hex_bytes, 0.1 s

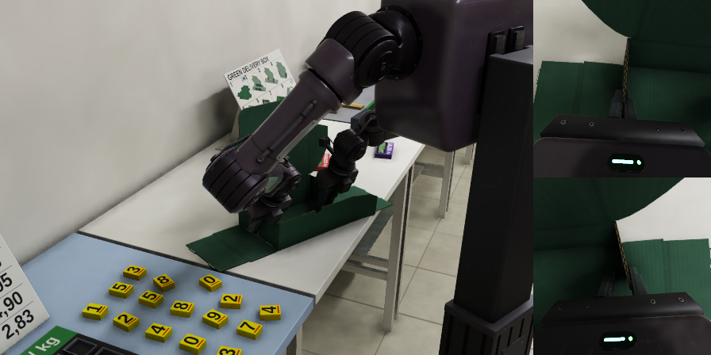R 161 762 1534, -24 92 32, 80 0 61, 26. L -29 756 1379, -31 85 42, 80 0 60, 2. Base. Camera 783, 0 41 91, 100 0 0

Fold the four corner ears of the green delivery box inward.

8037FB7E2800800800C33800800800800800800FF3800800800
